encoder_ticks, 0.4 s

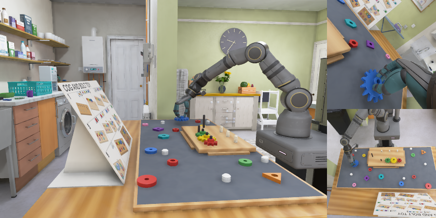R joints 22 32 -22 91 57 44 -81, 512 -257 63, 0 0 -100, 100 9 0, 17, tips 12 23 105, 18 52 106, 4 52 105. Torso joints 533. Base. Camera 721 882 265, -10 -98 -14, -100 10 1
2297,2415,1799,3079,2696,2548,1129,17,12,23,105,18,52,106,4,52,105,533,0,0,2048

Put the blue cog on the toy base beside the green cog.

2218,2290,1841,3174,2622,2593,1096,1,14,36,101,17,41,103,3,48,103,533,0,0,2048
